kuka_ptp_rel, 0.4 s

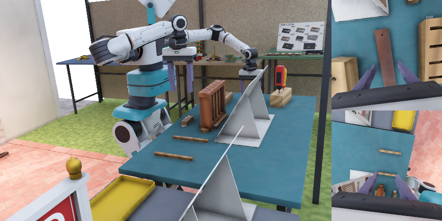R joints 107 69 -87 117 -75 104 -43, 376 -311 263, 0 1 -100, -100 -5 0, 66. L joints 94 60 -115 90 -88 68 -56, 476 379 37, 0 0 -100, -100 -7 0, 78. Torso joints 330. Base. Camera 942 -1405 577, -48 82 -31, 87 49 -8

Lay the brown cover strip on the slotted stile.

L: PTP_REL {A1 -0.52, A2 -0.15, A3 -0.07, A4 -0.32, A5 -0.13, A6 -0.52, A7 -0.10}
